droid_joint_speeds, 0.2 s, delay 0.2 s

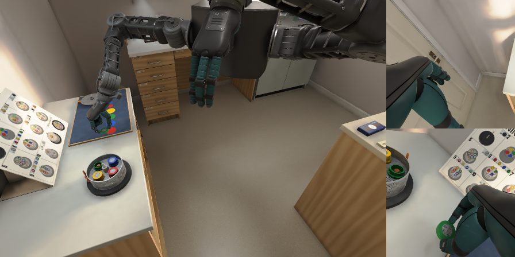R joints 62 97 -87 125 40 -52 80, 431 -460 954, 2 5 -100, 88 -48 -1, 18, tips 15 25 124, 14 71 125, 6 44 69, -10 41 60. L joints 113 34 -77 102 79 -97 66, 520 81 1330, 0 0 -100, -100 0 0, 96, tips 15 12 123, 21 -106 124, 4 -106 125, -13 -107 122. Torso joints 405. Base. Camera 868 211 1537, -67 -32 -67, -40 91 -4

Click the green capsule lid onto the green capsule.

[0.09, -0.58, 0.17, -0.52, 0.43, 0.12, -0.79, 0.97, 0.000, 0.000, 0.000, 0.000, 0.000, 0.000, 0.000, 0.000, 0.000, 0.000, 0.000, 0.000, 0.00, 0.00, 0.00, 0.01, 0.00, 0.00, 0.01, 0.00, 0.000, 0.000, 0.000, 0.000, 0.000, 0.000, 0.000, 0.000, 0.000, 0.000, 0.000, 0.000, 0.000, 0.000, 0.000, 0.00]
